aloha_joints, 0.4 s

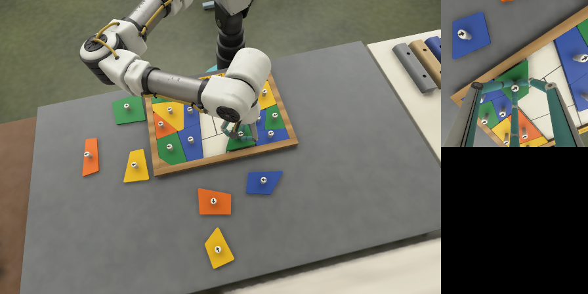R joints 97 70 -78 100 -89 101 26, 515 -351 40, -1 0 -100, -100 -7 1, 10, tips 0 -10 199, 10 6 199, -11 7 199. Torso joints 232. Base. Camera 743 -565 700, -33 20 -92, 58 81 -4
[1.699, 1.217, -1.365, 1.745, -1.549, 1.756, 0.455, 0.06, 0.000, -0.010, 0.199, 0.010, 0.006, 0.199, -0.011, 0.007, 0.199, 0.232, 0.000, 0.000, 0.000]

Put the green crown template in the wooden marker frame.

[1.682, 1.214, -1.371, 1.742, -1.557, 1.739, 0.454, 0.00, 0.000, -0.006, 0.198, 0.003, 0.003, 0.197, -0.003, 0.004, 0.197, 0.232, 0.000, 0.000, 0.000]
